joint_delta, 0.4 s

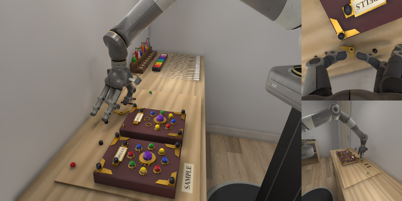R joints 20 56 -15 78 1 57 -94, 628 -320 53, -1 0 -100, 77 64 -1, 25, tips 0 -26 158, 30 123 159, 0 23 160, -30 125 157. Torso joints 796. Base. Camera 707 467 502, -22 -85 -47, -97 24 3

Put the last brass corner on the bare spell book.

R503509503498506484503500t500500500i500502498m500500500r500500500 B500500500
